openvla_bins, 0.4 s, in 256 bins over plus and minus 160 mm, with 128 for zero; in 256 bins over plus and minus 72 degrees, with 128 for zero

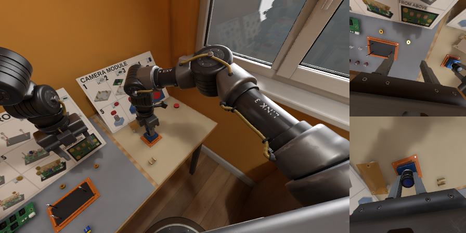R -120 69 666, 0 69 72, 67 54 -51, 29. L -325 109 471, 0 69 72, 68 -53 51, 70. Base. Camera 589, 0 -69 -73

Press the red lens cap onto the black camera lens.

128 128 128 129 191 194 56 128 128 128 128 128 128 161 128 128 128
